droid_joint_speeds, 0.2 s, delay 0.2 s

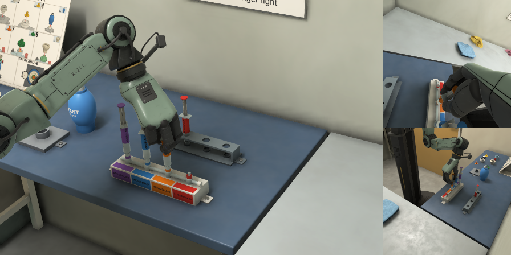R joints 32 7 103 -29 -108 98, 415 -316 134, 22 2 -97, -71 -68 -18, 9, tips 13 42 148, 32 70 150, 8 71 150, -13 52 67. Torso joints 779. Base. Camera -734 -680 903, 82 21 -52, 22 -97 -5

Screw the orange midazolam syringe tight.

[0.06, -0.06, 0.08, 0.07, 0.15, -0.33, 0.82, 0.014, -0.034, 0.000, 0.000, 0.045, 0.000, 0.001, 0.034, 0.001, 0.000, -0.010, 0.015, 0.000, 0.000, 0.000, 0.00]
